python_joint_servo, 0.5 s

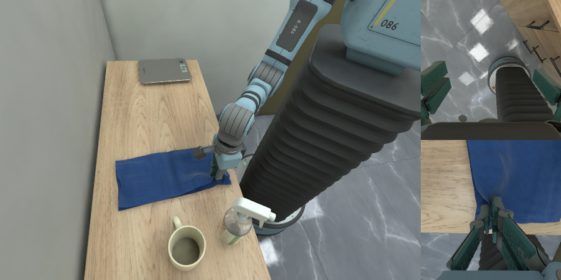R joints 22 7 84 7 -105 -131, 413 -253 838, 1 0 -100, -76 -65 -1, 2. L joints 64 0 44 0 -108 0, 552 212 1004, 0 0 -100, 0 -100 0, 120. Torso joints 422. Camera 716 -206 1374, -59 -18 -79, -44 89 13
right.servo_j([0.377, 0.117, 1.468, 0.114, -1.834, -2.295])
right.gripper.move(0.002)
left.servo_j([1.120, 0.000, 0.763, 0.000, -1.883, 0.001])
left.gripper.move(0.120)
torso.move(0.422)

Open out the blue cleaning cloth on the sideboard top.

right.servo_j([0.388, 0.129, 1.529, 0.128, -1.913, -2.289])
right.gripper.move(0.003)
left.servo_j([1.119, 0.000, 0.767, 0.000, -1.885, 0.001])
